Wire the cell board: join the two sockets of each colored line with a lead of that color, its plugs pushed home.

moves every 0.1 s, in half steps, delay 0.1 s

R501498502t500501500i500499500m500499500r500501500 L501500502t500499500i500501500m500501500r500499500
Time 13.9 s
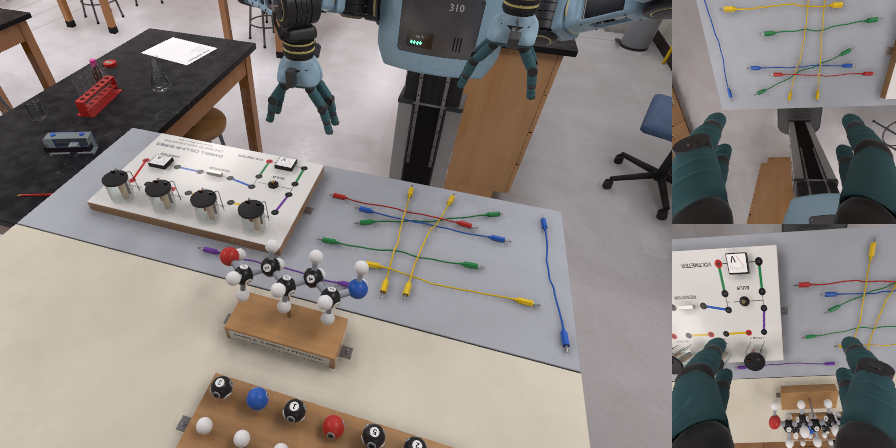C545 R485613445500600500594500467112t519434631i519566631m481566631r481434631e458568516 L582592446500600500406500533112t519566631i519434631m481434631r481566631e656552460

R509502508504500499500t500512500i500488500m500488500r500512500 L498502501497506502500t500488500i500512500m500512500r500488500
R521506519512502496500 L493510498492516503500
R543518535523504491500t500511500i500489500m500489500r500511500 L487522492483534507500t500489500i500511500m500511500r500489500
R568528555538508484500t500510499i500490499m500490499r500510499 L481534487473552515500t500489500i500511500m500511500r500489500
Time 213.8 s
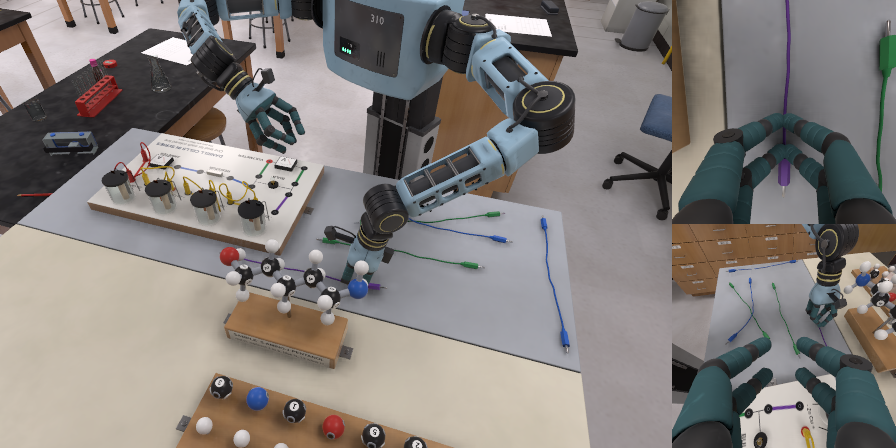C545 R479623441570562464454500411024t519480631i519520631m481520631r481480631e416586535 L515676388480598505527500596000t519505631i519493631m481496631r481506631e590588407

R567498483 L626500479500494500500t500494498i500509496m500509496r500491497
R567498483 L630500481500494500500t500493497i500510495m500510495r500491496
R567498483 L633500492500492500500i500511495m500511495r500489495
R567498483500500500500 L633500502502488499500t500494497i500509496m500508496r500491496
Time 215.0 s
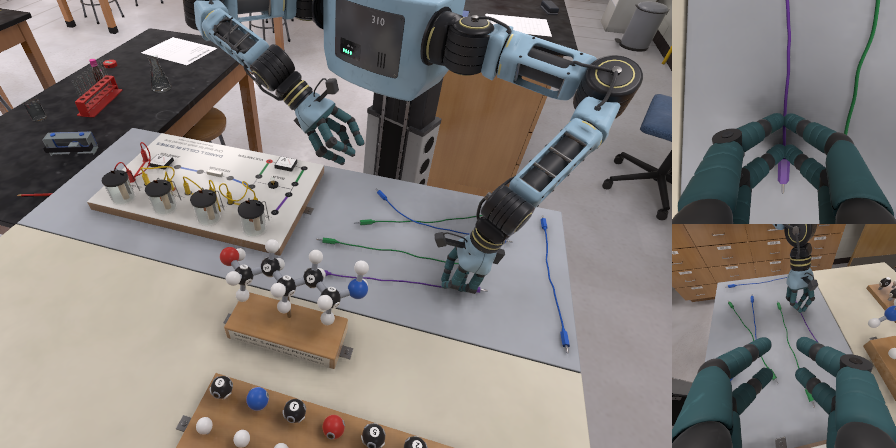C545 R510623432570562464454500411024t519480631i519520631m481520631r481480631e425579513 L567675386479598503513500599001t519509631i519492630m481494630r481508630e628588432

L514454502e516502525
L508458504t500504500i500495500e513506521
L505470504
hold
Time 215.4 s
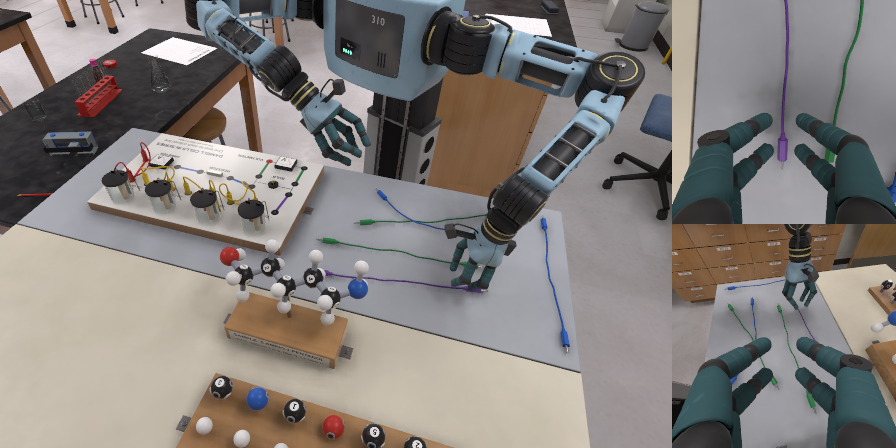C545 R512623431570562464454500411024t519480631i519520631m481520631r481480631e427579511 L570669386479598503512500599023t519520631i519480631m481481631r481520631e631588437

hold
hold
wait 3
L497498502
R499498506
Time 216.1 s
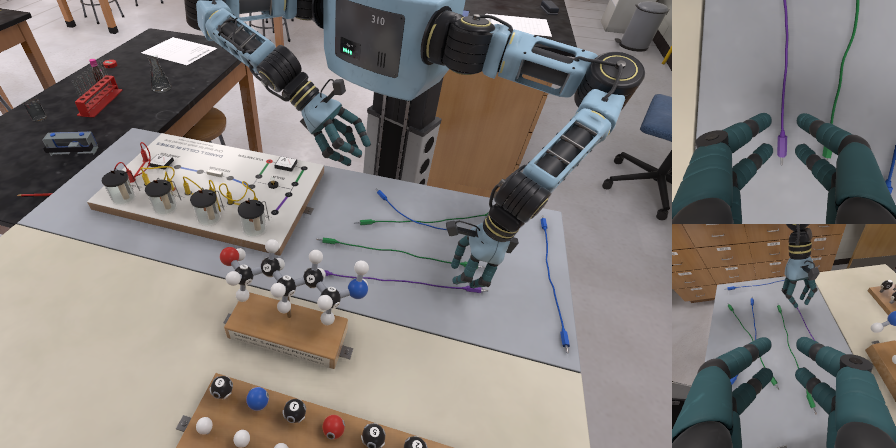C545 R512623431570562464454500411024t519480631i519520631m481520631r481480631e427579511 L570668386479598503513500599024t519520631i519480631m481480632r481520631e631588438

hold
hold
hold
R489500508 L487486512500500503500
R473504517499502498500 L470470520500502507500
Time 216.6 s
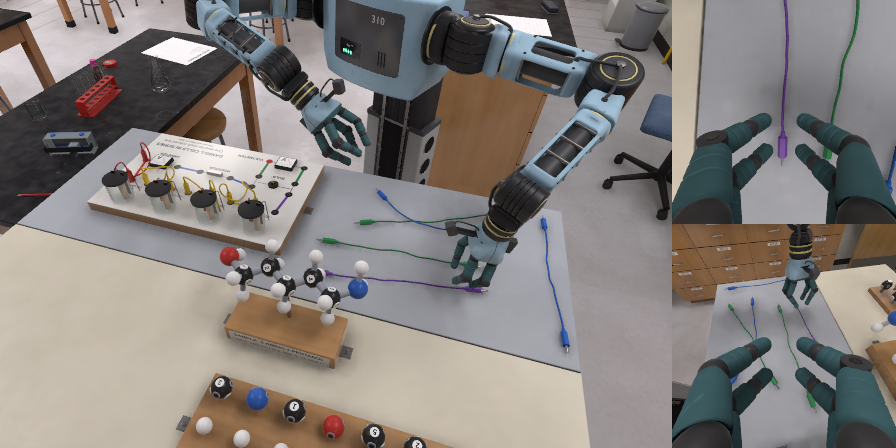C545 R512623431570562464454500411024t519480631i519520631m481520631r481480631e427578511 L570668386479598503513500599024t519520631i519480631m481480632r481520631e631588437

R449508532 L443442534499504513500
R428512548498504497500 L420416549501508519500
R410514556498506497500 L399398562504510522500
R401514561496508495500e456526602 L387390569506510525500
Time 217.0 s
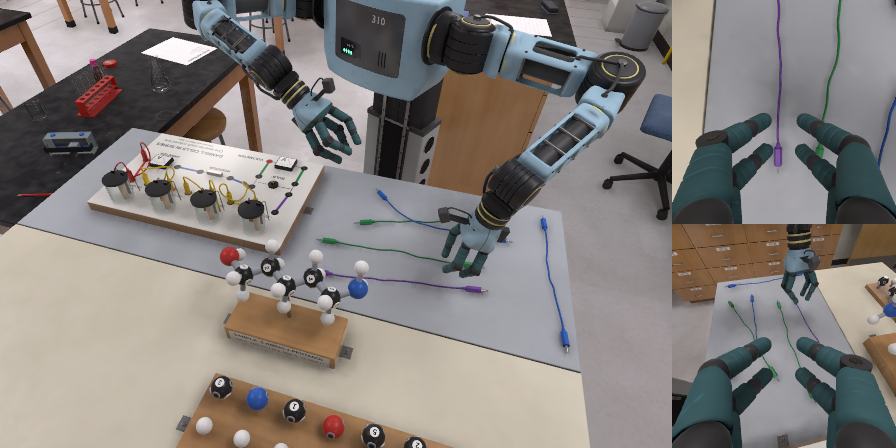C545 R506624435570561463453500412024t519480631i519520631m481520631r481480631e423581517 L563660390474597503514500599024t519520631i519480631m481480632r481520631e632588439

R397516563498508494500e462526607 L377400573507512527500e486504478
R396518564499506496500 L370416576507512530500
R396518564499506496500 L363444581508514531500
R394518565498506497500 L356466584508514534500
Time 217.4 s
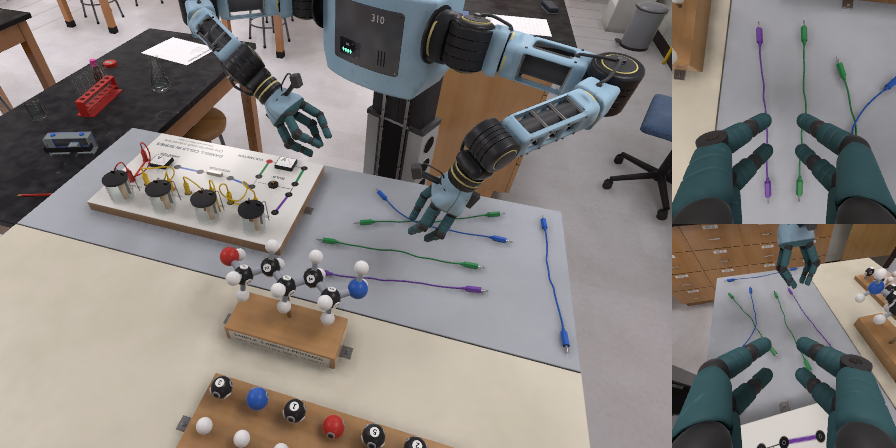C545 R490627444570558459449500414024t519480631i519520631m481520631r481480631e416585534 L544645401461592508520500598024t519520631i519480631m481480632r481520631e630588436

R394518565496506495500 L349482589509514536500
R394518565496508495500 L346490591509514536500
R394518565e506508595 L344494592512514536500
R394518565498508497500 L346496591512514536500
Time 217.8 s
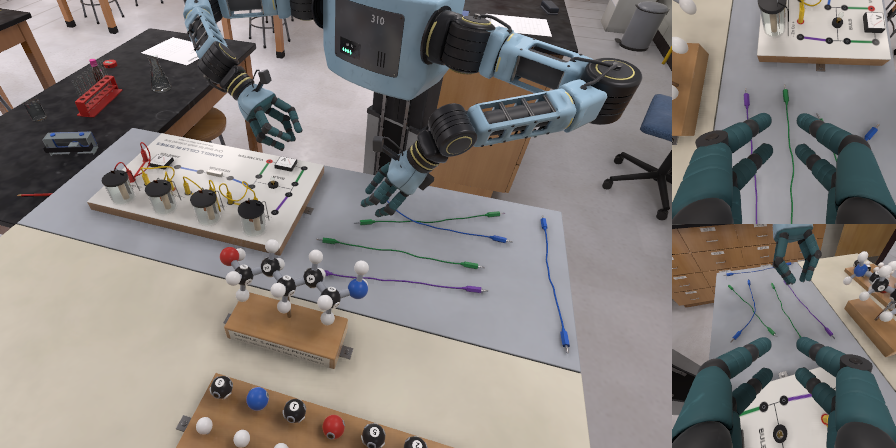C545 R473629454570556455446500416024t519480631i519520631m481520631r481480631e414589552 L520640414447584515527501596024t519520631i519480631m481480632r481520631e623586426

R394518565498506497500 L346498591513514535500e391490419
R394518565496508495500 L348498590513514535500e377494424
R394516565496506495500 L346498591513514535500e362496430
R393516564496506495500e512502541 L346500591513514535500e354506444
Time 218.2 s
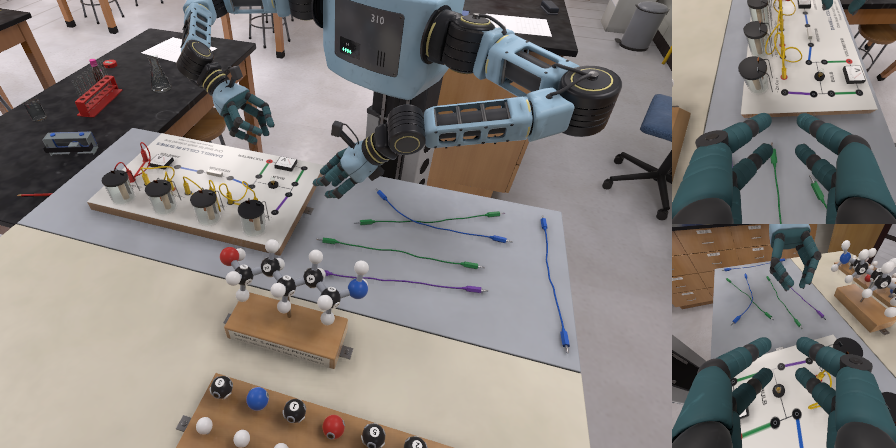C545 R456632464569554451442500418024t519480631i519520631m481520631r481480631e416590566 L495640427435572524535500594024t519520631i519480631m481480632r481520631e606585413

R396516564496506495500e516500545 L345498589514514537500e348516458
R396516564496508495500 L346500588516514535500e343530472
R396516564498508497500 L346500588516514535500
R396516564498508497500 L348500587515514534500
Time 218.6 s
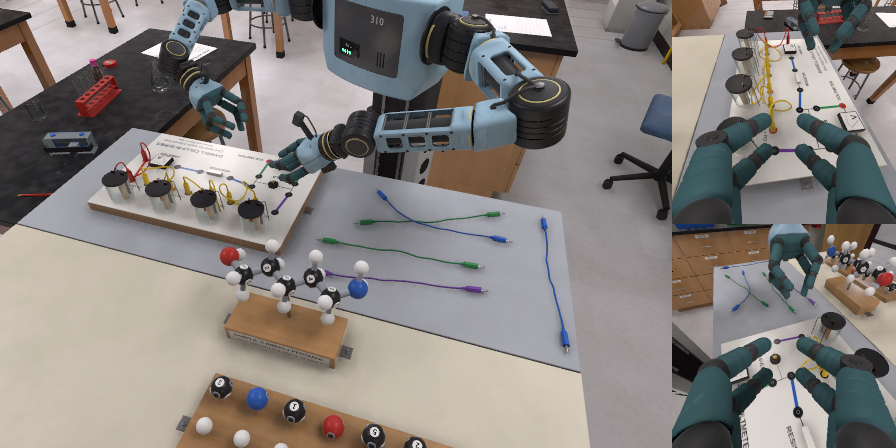C545 R439635474569550448439500420024t519480631i519520631m481520631r481480631e419590575 L470639441425557535542500591024t519520631i519480631m481480632r481520631e583586405

R399516562498506497500 L351500585515512534500
R405516557498506497500 L359500579515510531500
R424512546498506497500 L386500564513508525500
R446508535 L416500547511506519500
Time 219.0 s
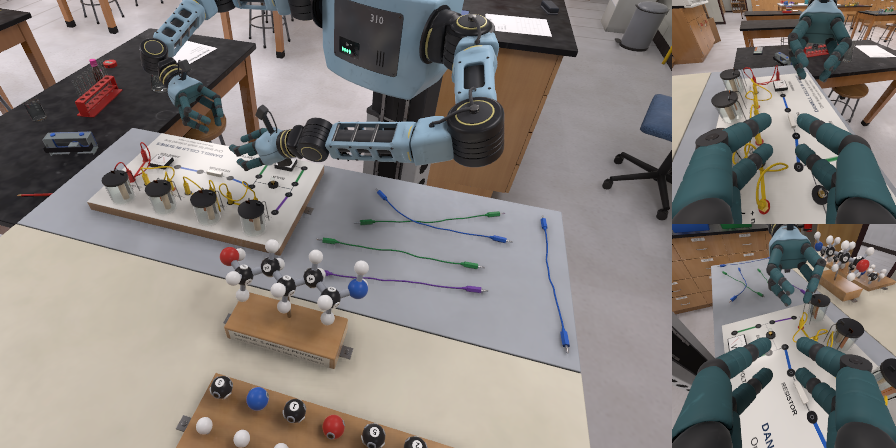C545 R423638484568548444436500423024t519480631i519520631m481520631r481480631e421590579 L446639455420541545549500587024t519520631i519480631m481480632r481520631e561597406

R470504520 L450500527
R487500509
hold
hold
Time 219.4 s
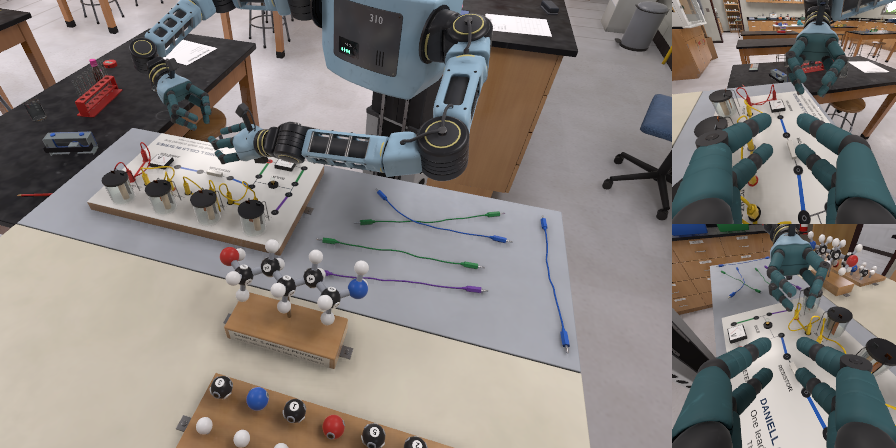C545 R415639488567547443435500424024t519480631i519520631m481520631r481480631e421590579 L435639461419532549552500585024t519520631i519480631m481480632r481520631e552608412

L501500502501498502500
hold
hold
hold
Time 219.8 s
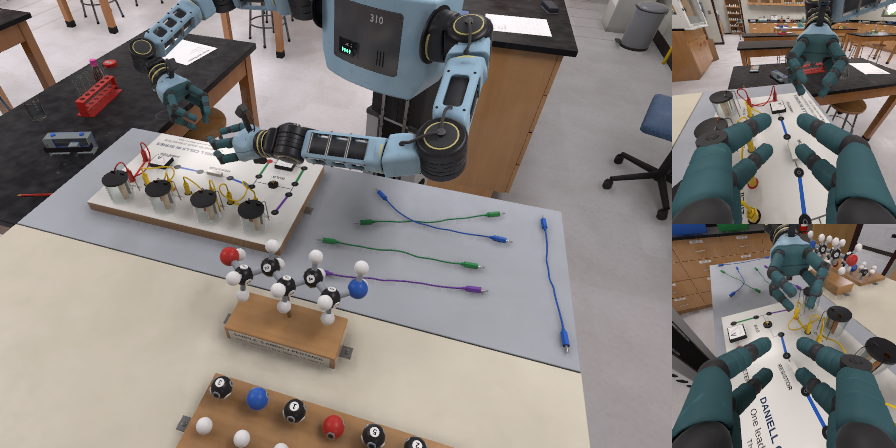C545 R415639488567547443435500424024t519480631i519520631m481520631r481480631e421590579 L435639461419531549551500586024t519520631i519480631m481480632r481520631e552609412

hold
hold
R504498499 L504498499
R506498498 L507498500
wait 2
L504498499
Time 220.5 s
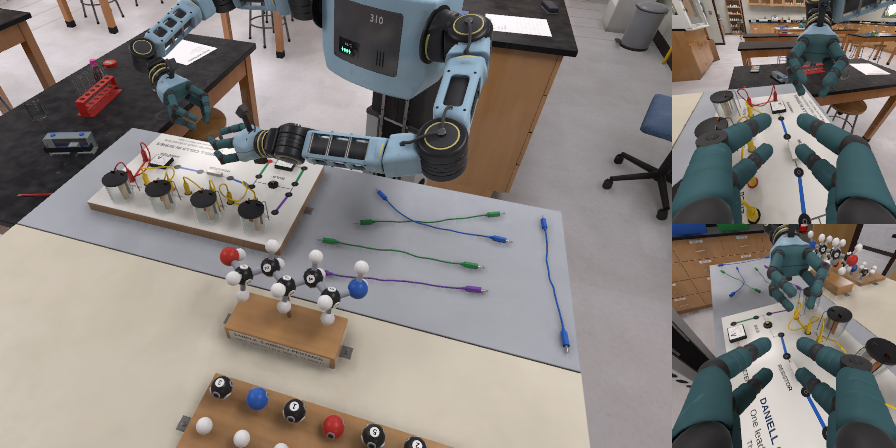C545 R415639488567547443435500424024t519480631i519520631m481520631r481480631e421590579 L435639461418531549551500586024t519520631i519480631m481480632r481520631e553609412

hold
hold
hold
B500501501
B501507510
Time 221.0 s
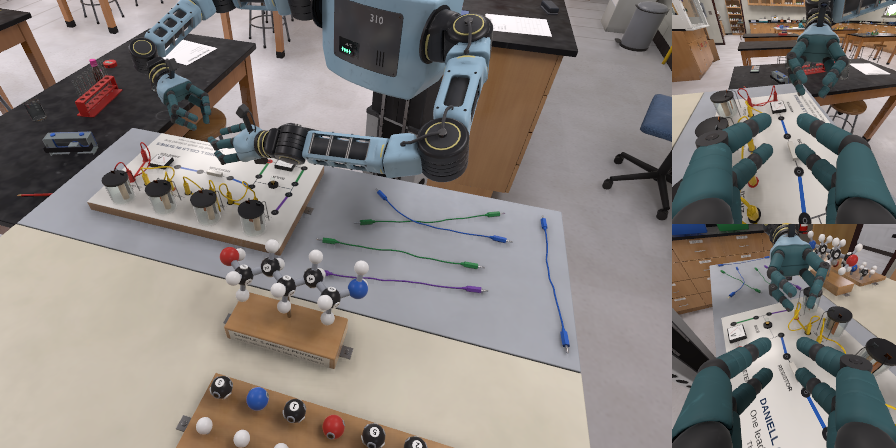C545 R416639488567547443435500424024t519480631i519520631m481520631r481480631e421590579 L435639460418531549551500586024t519520631i519480631m481480632r481520631e553609412

B504518525
R508498494 B506530541
B507541554
B508548563
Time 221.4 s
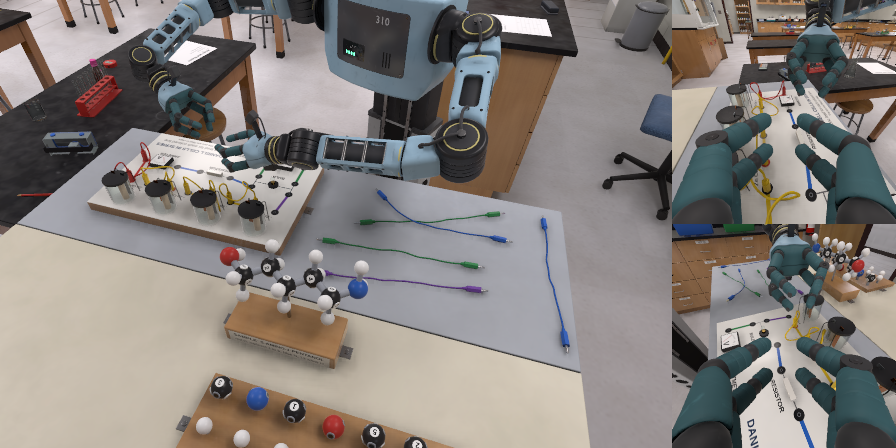C545 R422639475571547447440500420024t519480631i519520631m481520631r481480631e422590566 L443639449415532543545500589024t519520631i519480631m481480632r481520631e565609407

L507498500 B508551568
B508551569
B508549566
B507543558
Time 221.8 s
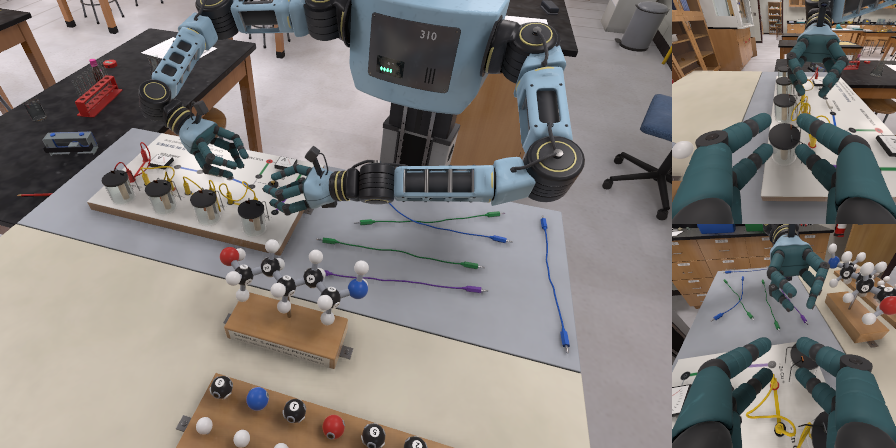C545 R450639435580547462457500410024t519480631i519520631m481520631r481480631e431590526 L476639414408531526527500596024t519520631i519480631m481480632r481520631e602609399

B505534546
B504523531
B502510515
hold
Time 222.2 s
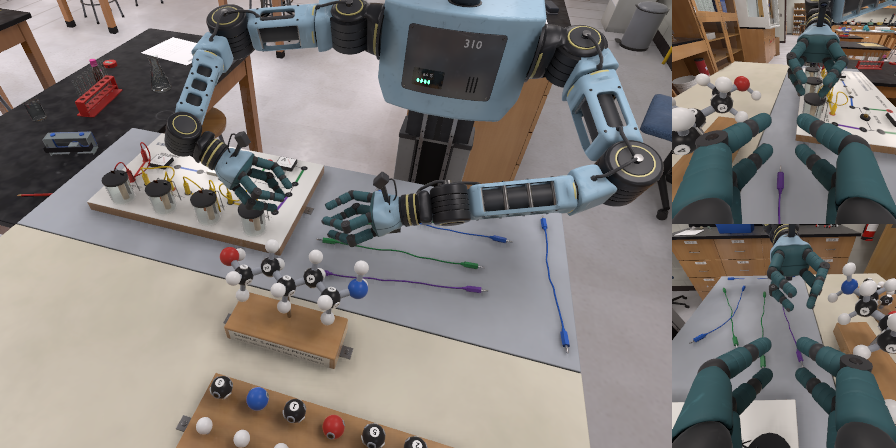C545 R475639412584548474470500404024t519480631i519520631m481520631r481480631e442590499 L503639395406531512513500599024t519520631i519480631m481480632r481520631e629609397

hold
hold
hold
hold
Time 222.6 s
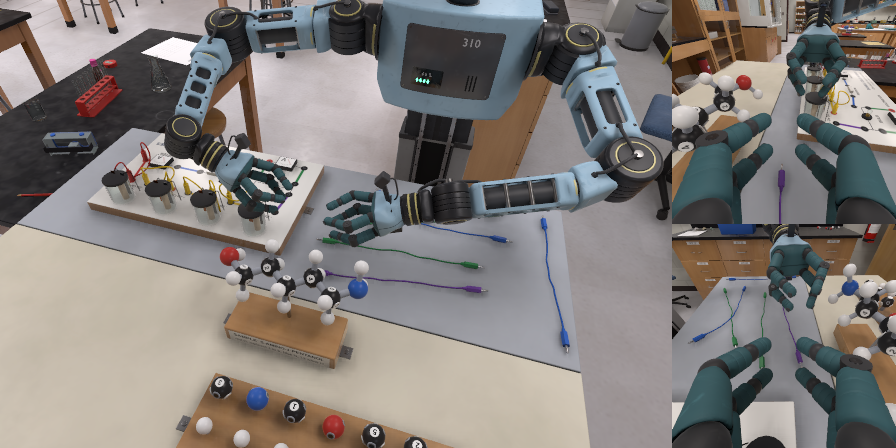C545 R473639412585547474471500404024t519480631i519520631m481520631r481480631e442590498 L502639396406531512512500599024t519520631i519480631m481480632r481520631e630609398

hold
hold
hold
L500516503
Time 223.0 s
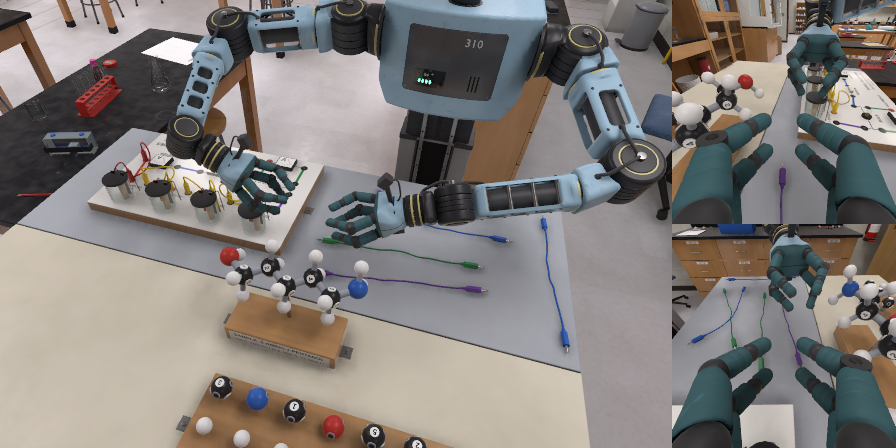C545 R474639412584547474471500404024t519480631i519520631m481520631r481480631e442590498 L503639395406531512512500599024t519520631i519480631m481480632r481520631e630609398

L500538503
L497576502
L495604504
L495622504
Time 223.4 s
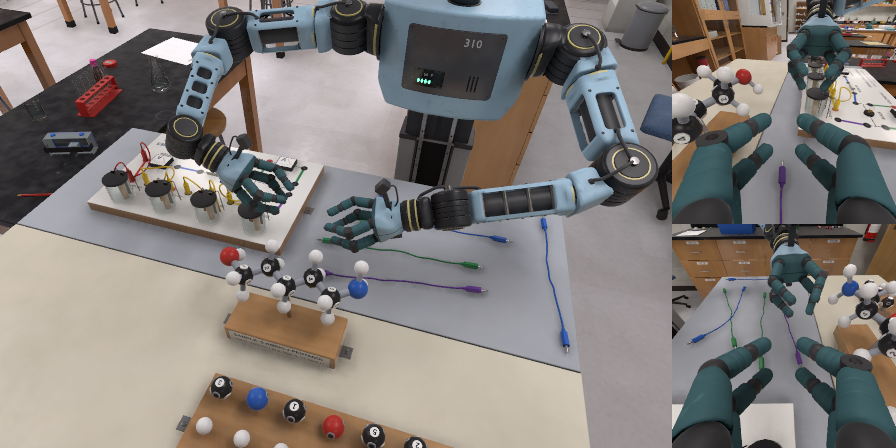C545 R474639412584547474471500404024t519480631i519520631m481520631r481480631e442590498 L502644395406531512512500599024t519520631i519480631m481480632r481520631e629614400

L495618504
L500594503500500500500
L502568503
L504538502
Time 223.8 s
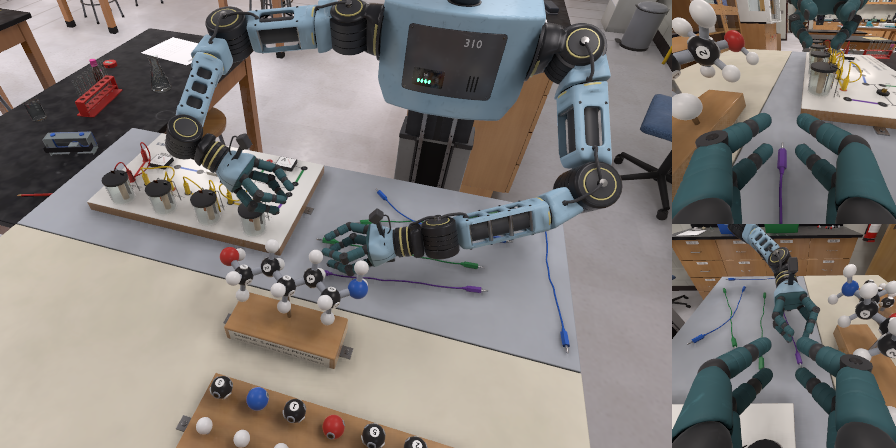C545 R474639412584547474471500404024t519480631i519520631m481520631r481480631e442590498 L501662395406531512513500599024t519520631i519480631m481480632r481520631e625629409

hold
hold
hold
hold
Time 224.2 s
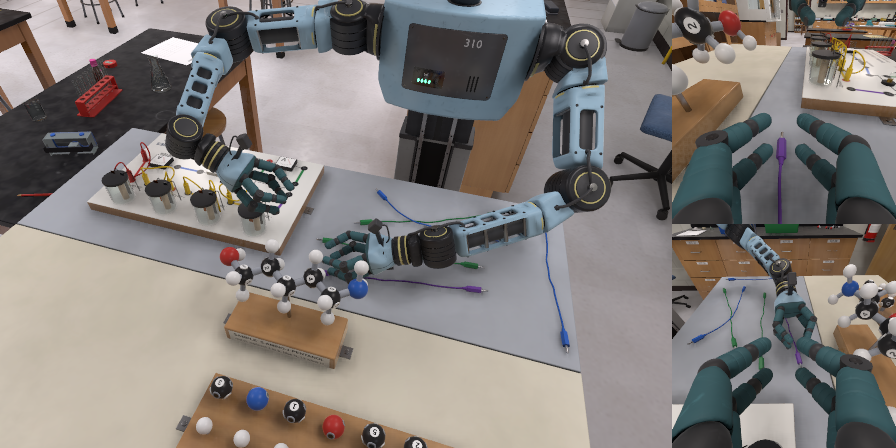C545 R474639412584547474471500404024t519480631i519520631m481520631r481480631e442590498 L501667395406531512513500599024t519520631i519480631m481480632r481520631e624632412

hold
L500508500t500495500i500505500m500505500r500495500
L499518498498502501500
L496530498t500495500i500505500r500495500
L498534497t500496499i500506498m500507498r500494498
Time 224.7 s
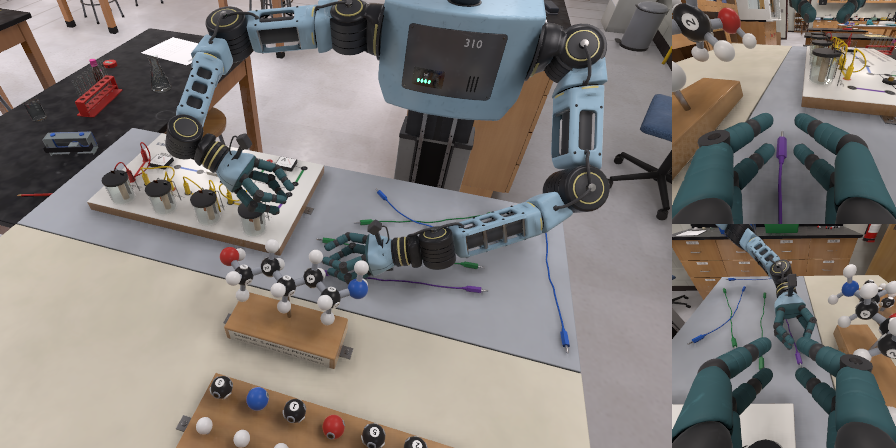C545 R474639412584547474471500404024t519480631i519520631m481520631r481480631e442590498 L501669395406531512513500599018t519517631i519483631m481483632r481517631e623632412

L500534500t500499500i500501500m500502500r500499500
L500526500m500500499
L503516500500500500500i500499501m500498501r500501501
Lm500498500
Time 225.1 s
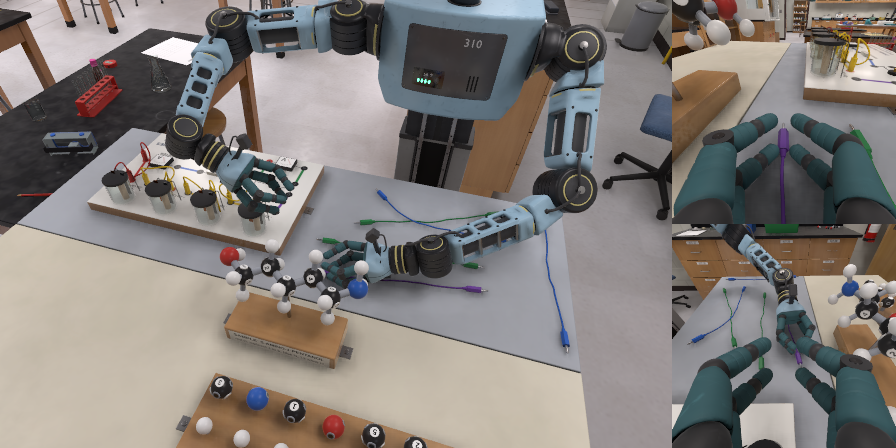C545 R474639412584547474471500404024t519480631i519520631m481520631r481480631e442590498 L500674395406531513514500599012t519514631i519486631m481487631r481514631e621636416

hold
Lt500495500i500505500m500505500r500495500
Lm500505500
Lt500495500i500506500r500494500
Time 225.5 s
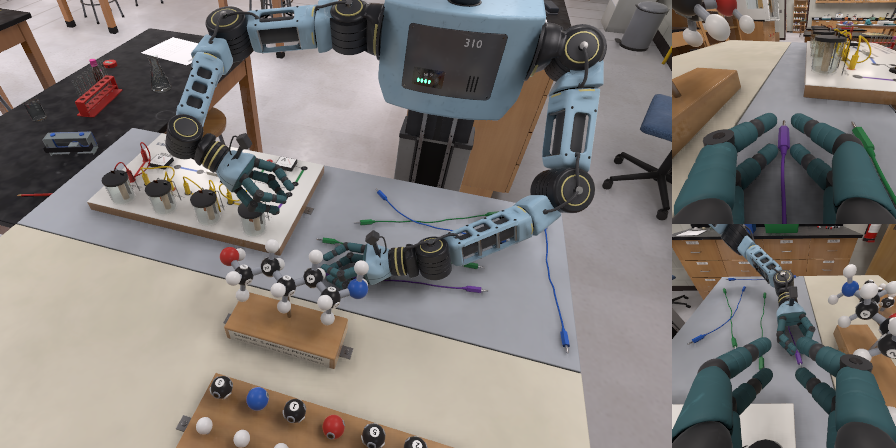C545 R474639412584547474471500404024t519480631i519520631m481520631r481480631e442590498 L500675395406531513514500599012t519514631i519486631m481486631r481514631e620636416

Lt500495500i500505500m500505500r500494500
Lt500495500i500505500m500505500r500493499
R503498500 Lt500497500m500501500r500497499
Lt500498498i500505497m500506497r500492496
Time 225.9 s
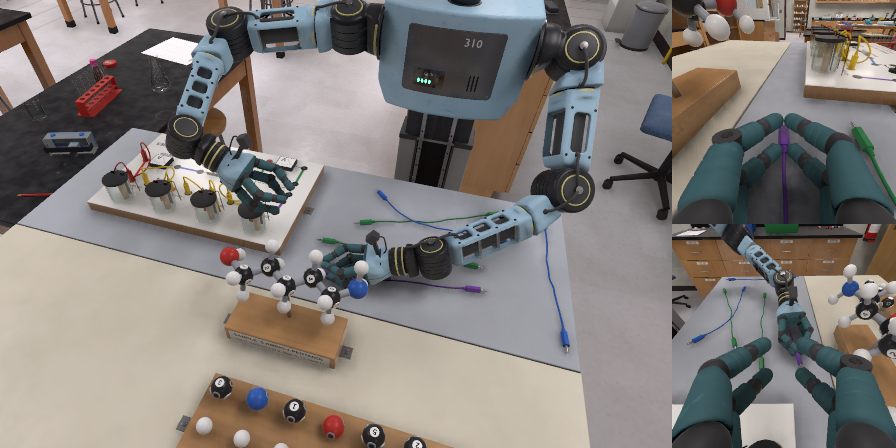C545 R474639412584547474471500404024t519480631i519520631m481520631r481480631e442590498 L501674395406531513514500599000t519507631i519492631m481491632r481511632e620636416

Lt500497497i500508496m500508496r500490495
Lt500499499i500504498m500505498r500493497
Lt500494498i500509496m500511496r500488495
Lt500493498i500510496m500512495r500486495
Lt500492497i500511495m500513494r500485494
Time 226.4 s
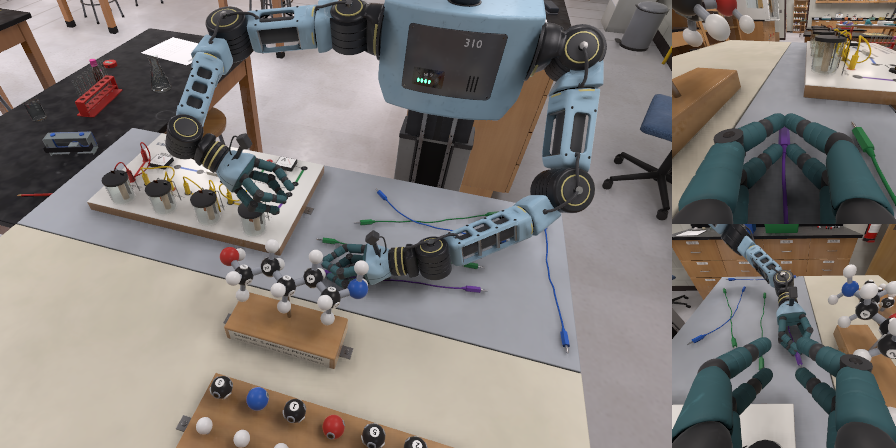C545 R474639412584547474471500404024t519480631i519520631m481520631r481480631e442590498 L500675395406531513514500599000t519506630i519494630m481492631r481510631e620636416

Li500512494m500514493r500484493
Lt500492496i500514493m500515493r500483492
Lt500491495i500515492m500516492r500482491
L504492502t500490495i500516491m500517491r500481490
L505482504499502498500t500490495i500517491m500519491r500480490
L509464508497510490500t500489495i500518490m500520490r500479489
L512450516495520476500
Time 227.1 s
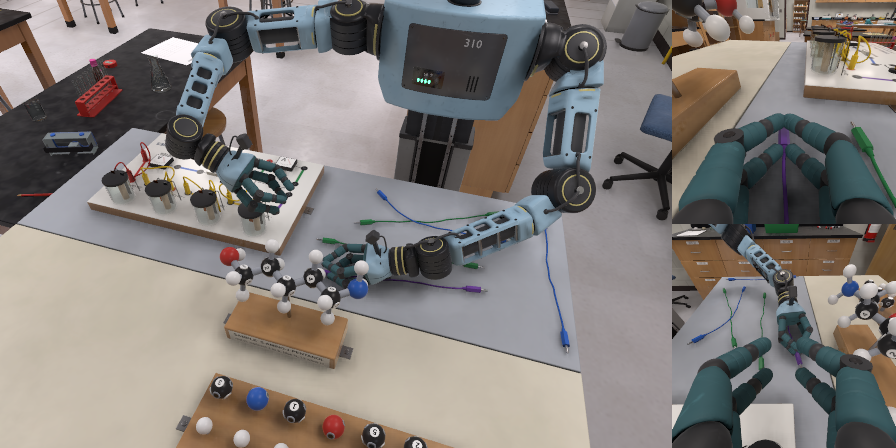C545 R474639412584547474471500404024t519480631i519520631m481520631r481480631e442590498 L501674395406531513514500599000t519505630i519495630m481492631r481509631e621635416

L519446529489532458500
L525446541483544440500
L531452549475552429500
L538458554466558423500
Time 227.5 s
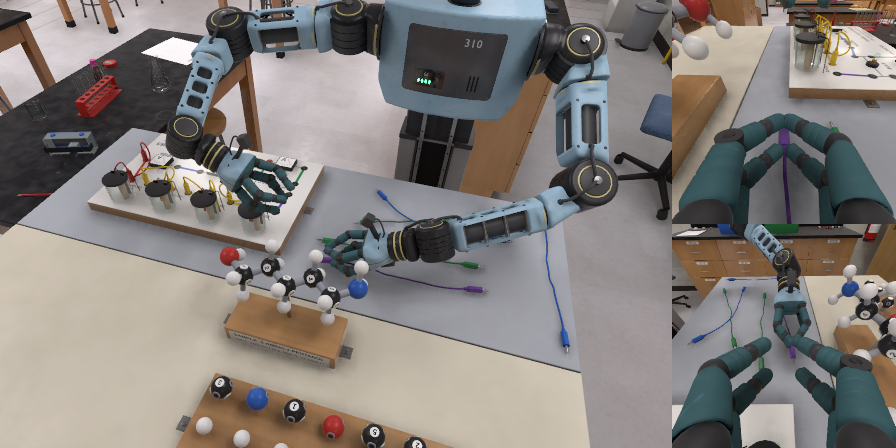C545 R474639412584547474471500404024t519480631i519520631m481520631r481480631e442590498 L503666399416548525528501596000t519505630i519495630m481492631r481509631e621622404

L542466561459560424500
R504498502 L549476566454564427500
R514498499 L553486572449566434500
R528498494499498498500 L560496578445570442500
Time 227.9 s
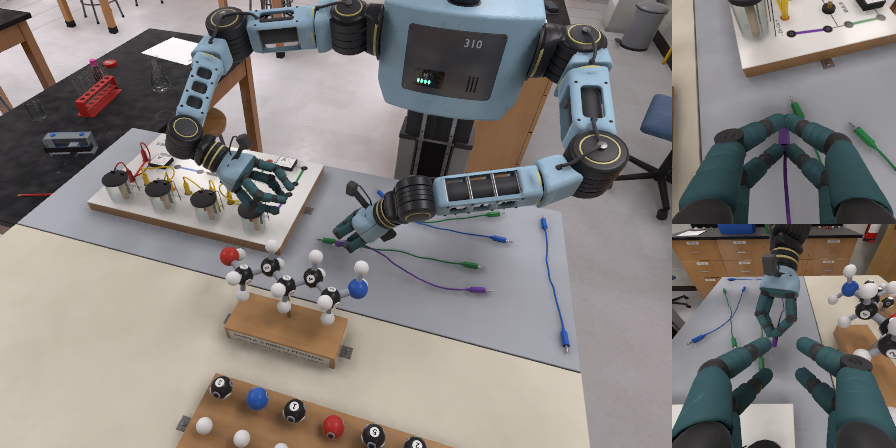C545 R474639412584547474471500404024t519480631i519520631m481520631r481480631e442590498 L509662409451581533558502582000t519505630i519495630m481492631r481509631e611603396

R563498484499496498500 L565502579441572447500
R598498475499492496500 L571506577438574453500
R633498464498490494500 L584506570438576463500
R656498459497488492500 L597506558440580472500
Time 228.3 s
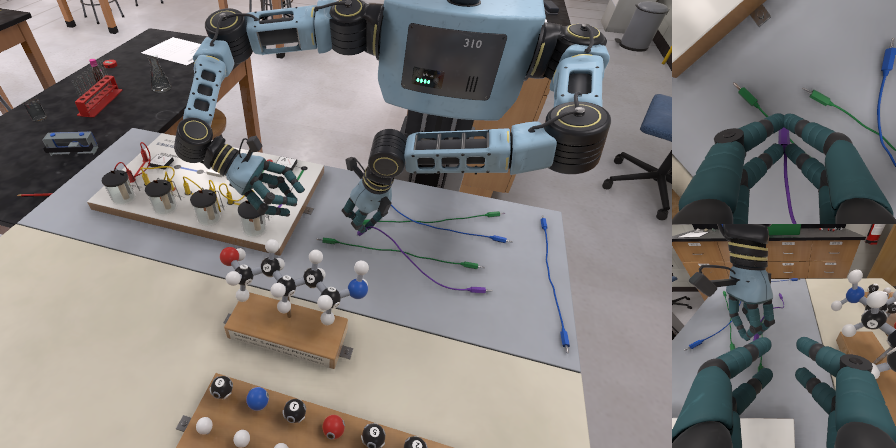C545 R482639410585546476473500404024t519480631i519520631m481520631r481480631e442591496 L519662420488598516584502554000t519505630i519495630m481492631r481509631e599590398

R668498455497488492500e510520423 L609504547443584483500
R676498455498486491500 L613504536449584488500
R677498454498486491500 L599504526458572494500
R677498454498488491500 L579502519469556495500
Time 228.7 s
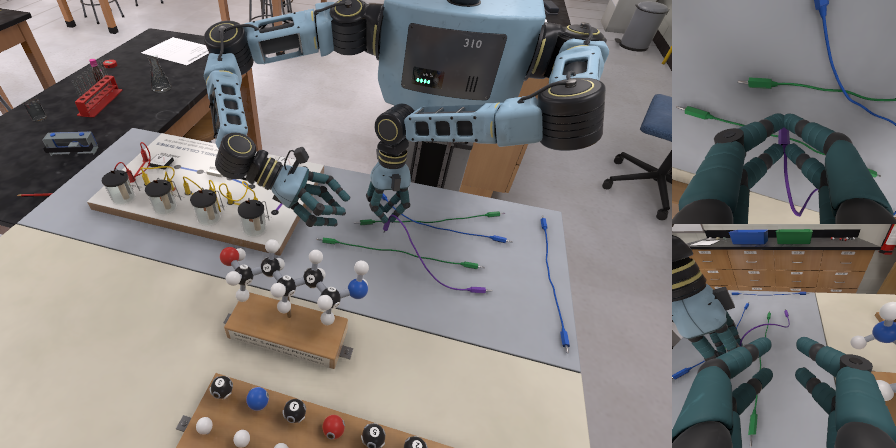C545 R507639403589542482480500402024t519480631i519520631m481520631r481480631e444594485 L534663428499599486599502512000t519505630i519495630m481492631r481509631e596581399

R676500452498488491500e547550396 L549500513480534497500
R676500452497488490500e561558393 L526500508
R674504454497488490500 L511500504
R672512453497488490500
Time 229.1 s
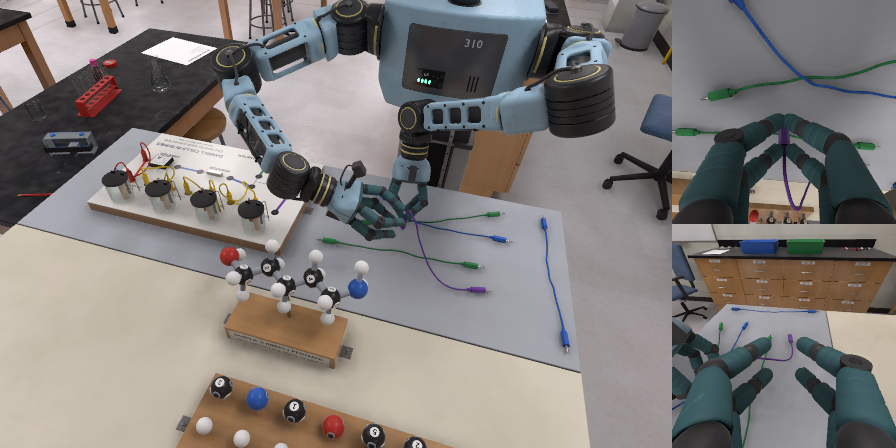C545 R534639395592538489487501401024t519480631i519520631m481520631r481480631e450601468 L544663429496596473599501487000t519505630i519495630m481492631r481509631e596576399

R662534457498490491500 L504500502500502500500
R652560460498490494500
R628586468498492494500
R601602475
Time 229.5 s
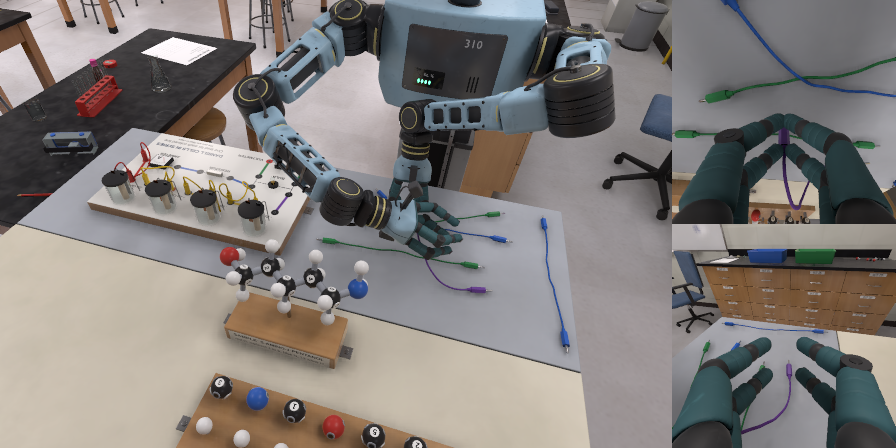C545 R560643388594533495495501400024t519480631i519520631m481520631r481480631e465610452 L544664430496596472599500486000t519505630i519495630m481492631r481509631e596576399

R565606484499498498500
R537600493
R517582500500500500500
R508560501
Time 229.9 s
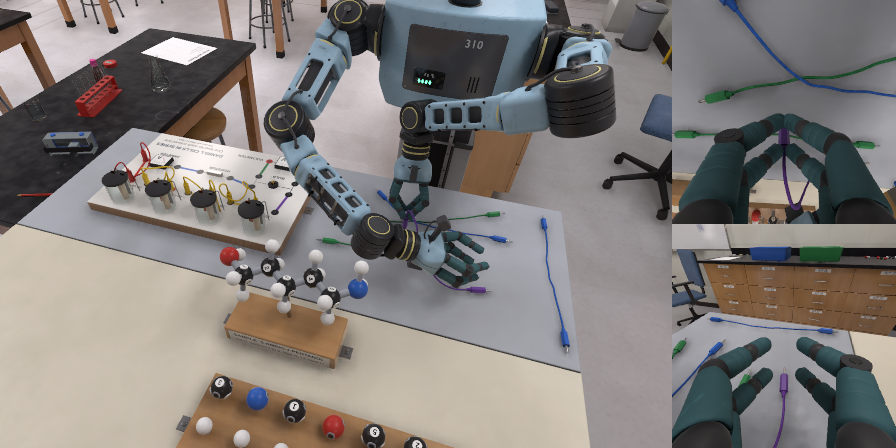C545 R573659384595531498498500400024t519480631i519520631m481520631r481480631e479620447 L545664430496596472599500486000t519505630i519495630m481492631r481509631e596576399

R504536502
hold
hold
hold
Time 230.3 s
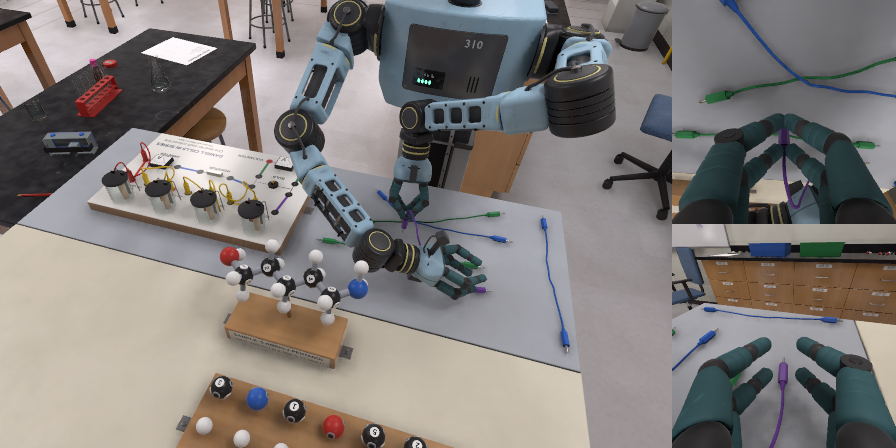C545 R573667384595530498497500400024t519480631i519520631m481520631r481480631e483624447 L544664430496596472599500486000t519505630i519495630m481492631r481509631e596576399

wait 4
R498500501
L498500501
hold
hold
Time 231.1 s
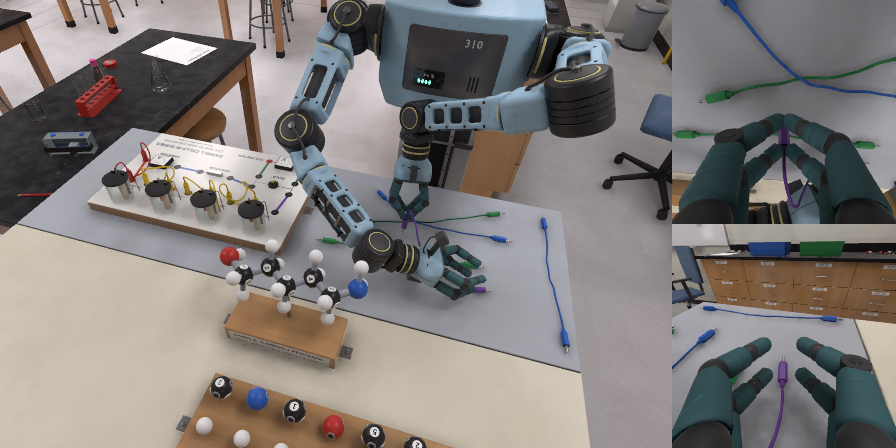C545 R573667384595531498497500400024t519480631i519520631m481520631r481480631e483624447 L544664430496596472599500486000t519505630i519495630m481492631r481509631e596576399

L501498502
hold
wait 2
R504508505498502501500t500505500i500495500m500495500r500505500
R506518508498504501500 L501500502
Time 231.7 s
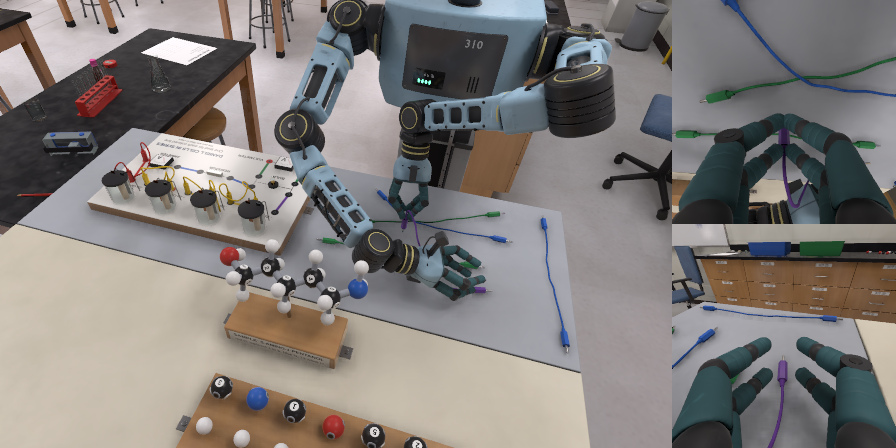C545 R573667384595531498497500400024t519480631i519520631m481520631r481480631e483624447 L544664429496596472599500486000t519505630i519495630m481492631r481509631e596576399

R509530508i500495500m500495500r500505500
R508536507500504500500t500504499i500494498m500494498r500506498
R506534505t500501500i500499500m500499500r500501500
R502528503
